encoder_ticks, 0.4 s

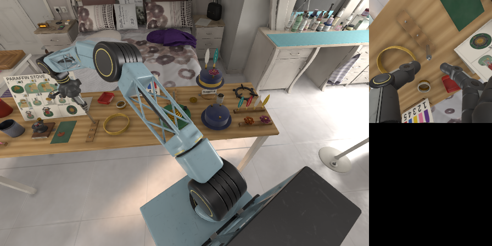R joints -6 59 29 57 -27 66 14, 907 293 191, 6 2 -100, 95 30 6, 40, tips 0 -33 176, 30 124 157, 0 31 178, -30 124 157. Torso joints 566. Base. Camera 2 161 870, 50 -35 -79, -57 -82 0
1977,2718,2375,2698,1744,2800,2210,40,0,-33,176,30,124,157,0,31,178,-30,124,157,566,0,0,2048

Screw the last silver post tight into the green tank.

1975,2744,2361,2714,1740,2757,2216,40,0,-33,176,30,124,158,0,31,178,-30,124,157,566,0,0,2048
